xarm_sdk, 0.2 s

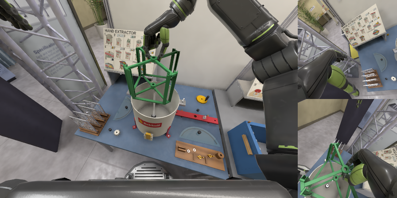R 452 -19 1213, -20 5 -98, 25 97 0, 9, tips 16 30 124, 15 63 125, 6 45 63, -10 43 56, -22 42 51. L 396 362 1312, -1 0 -100, -100 0 1, 96, tips 15 12 123, 21 -106 124, 4 -106 125, -13 -107 122, -28 -104 102. Base. Camera 100 1 1397, 64 0 -77, 0 -100 0
right.set_servo_cartesian([451.6, -19.4, 1213.3, -179.8, -11.7, 165.7])
right.set_gripper_position(78)
right.move_thumb(15.5, 30.0, 123.9)
right.move_index(15.2, 63.1, 124.9)
right.move_middle(6.1, 44.7, 63.0)
right.move_ring(-10.3, 42.7, 56.0)
right.move_little(-22.2, 41.9, 51.1)
left.set_servo_cartesian([395.5, 361.6, 1311.9, 179.7, -0.1, -90.0])
left.set_gripper_position(850)
left.move_thumb(15.1, 12.0, 123.1)
left.move_index(21.1, -105.7, 124.2)
left.move_middle(4.0, -106.2, 125.3)
left.move_ring(-12.5, -106.9, 121.5)
left.move_little(-28.1, -104.4, 102.2)
base.move(0.0, 0.0, 0.0)

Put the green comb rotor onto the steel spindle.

right.set_servo_cartesian([450.0, -23.1, 1210.3, -180.3, -11.5, 166.8])
right.set_gripper_position(0)
right.move_thumb(17.4, 52.9, 115.9)
right.move_index(19.1, 40.6, 116.0)
right.move_middle(6.0, 44.7, 63.0)
right.move_ring(-10.7, 42.2, 56.3)
right.move_little(-21.4, 41.1, 51.0)
left.set_servo_cartesian([395.6, 361.6, 1311.9, 179.7, -0.1, -90.0])
base.move(0.1, 0.0, 0.0)
